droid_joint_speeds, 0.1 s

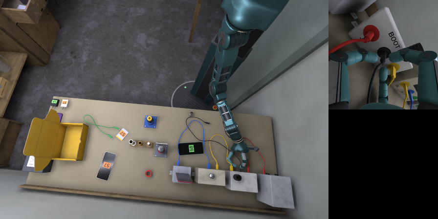R joints -55 11 75 34 -25 33, 441 468 45, 84 53 -11, 51 -70 50, 27, tips 0 -21 137, 18 11 137, -21 12 137. Torso joints 673. Base. Camera 688 71 1072, -24 -17 -95, -61 80 1

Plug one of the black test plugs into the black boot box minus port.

[-0.14, -0.33, 0.88, -0.76, -0.65, 0.99, 0.82, 0.000, 0.000, 0.000, 0.000, 0.000, 0.000, 0.000, 0.000, 0.000, 0.000, 0.000, 0.000, 0.00]
